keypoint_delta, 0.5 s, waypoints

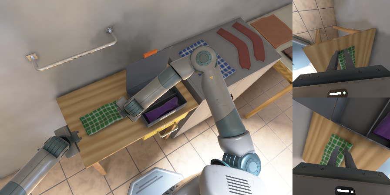R -45 996 423, -25 92 30, 71 39 -58, 24. L -255 972 271, 3 90 43, -48 -36 80, 24. Base. Camera 1054, 8 89 46, 100 -9 0

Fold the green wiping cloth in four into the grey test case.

R464474531505523431528506476 L417435451513523460515507456 B500500500
